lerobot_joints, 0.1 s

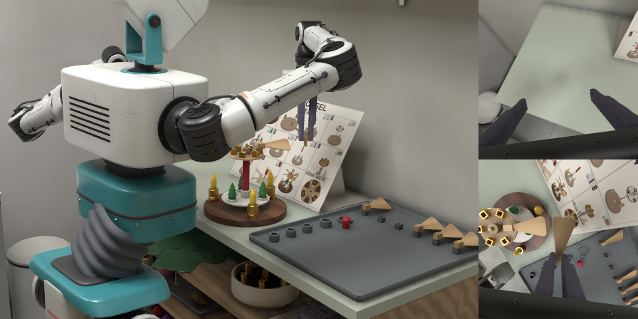R joints 113 18 -97 76 111 -97 8, 501 -83 224, -1 -1 -100, 76 -65 0, 12. L joints -19 64 47 133 -114 103 -142, 371 474 158, 47 17 -87, 34 -94 0, 128. Torso joints 305. Base. Camera -683 -1168 618, 64 72 -28, 75 -66 2
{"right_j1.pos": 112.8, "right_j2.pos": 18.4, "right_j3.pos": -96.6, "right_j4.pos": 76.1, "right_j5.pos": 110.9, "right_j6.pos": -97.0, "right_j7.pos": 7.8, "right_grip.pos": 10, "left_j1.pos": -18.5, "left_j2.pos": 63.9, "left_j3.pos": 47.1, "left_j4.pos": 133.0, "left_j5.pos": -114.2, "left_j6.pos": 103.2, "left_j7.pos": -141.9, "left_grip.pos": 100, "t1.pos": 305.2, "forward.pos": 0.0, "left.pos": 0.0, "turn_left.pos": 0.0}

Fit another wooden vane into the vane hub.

{"right_j1.pos": 114.4, "right_j2.pos": 13.9, "right_j3.pos": -95.0, "right_j4.pos": 77.6, "right_j5.pos": 112.8, "right_j6.pos": -96.6, "right_j7.pos": 3.2, "right_grip.pos": 0, "left_j1.pos": -18.5, "left_j2.pos": 64.0, "left_j3.pos": 47.1, "left_j4.pos": 132.9, "left_j5.pos": -114.1, "left_j6.pos": 103.3, "left_j7.pos": -141.9, "left_grip.pos": 100, "t1.pos": 304.7, "forward.pos": -0.1, "left.pos": 0.0, "turn_left.pos": 0.0}
